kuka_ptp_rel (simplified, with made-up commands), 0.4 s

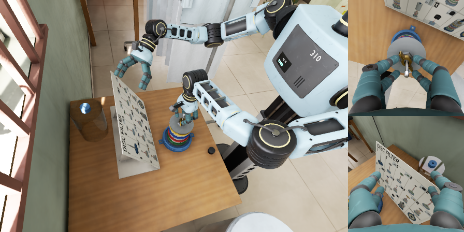R joints 38 31 -25 82 -111 63 -124, 645 -166 325, 51 60 -62, 76 -66 -1, 99, tips 19 -58 131, 19 58 131, -19 58 131, -19 -58 131. L joints 75 7 -97 82 -103 80 11, 433 -43 210, 0 0 -100, 42 -91 0, 26, tips 19 21 131, 19 -21 131, -19 -21 131, -19 21 131. Torso joints 876. Base. Camera 648 372 848, -22 -54 -81, -97 20 13

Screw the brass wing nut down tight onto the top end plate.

R: GRIP(99.9)
L: PTP_REL {A1 -2.62, A2 -0.31, A3 0.31, A4 -1.45, A5 -2.41, A6 -0.79, A7 22.40}
L: GRIP(26.4)
